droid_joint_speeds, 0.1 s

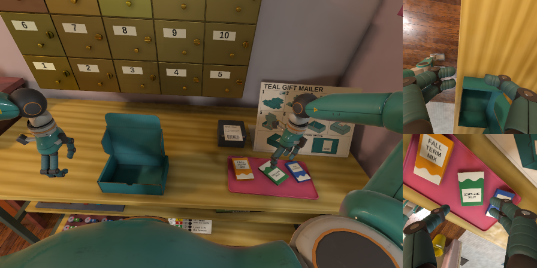R joints 108 85 -111 92 -74 62 -100, 496 -421 102, 0 0 -100, 54 -84 0, 73, tips 0 -46 146, 12 44 147, -12 44 147. L joints 101 83 -92 110 -85 71 47, 461 309 132, 0 0 -100, 100 0 0, 46, tips 0 32 130, 12 -31 130, -12 -31 130. Torso joints 435. Base. Camera 19 -77 651, 75 -7 -66, -6 -100 4

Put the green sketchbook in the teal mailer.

[-0.03, 0.02, 0.00, 0.00, -0.01, -0.06, -0.06, 0.34, 0.000, 0.000, 0.000, 0.000, 0.000, 0.000, 0.000, 0.000, 0.000, 0.00, 0.00, 0.00, 0.00, 0.00, 0.00, 0.00, 0.63, 0.000, 0.000, 0.000, 0.000, 0.000, 0.000, 0.000, 0.000, 0.000, 0.000, 0.000, 0.000, 0.00]
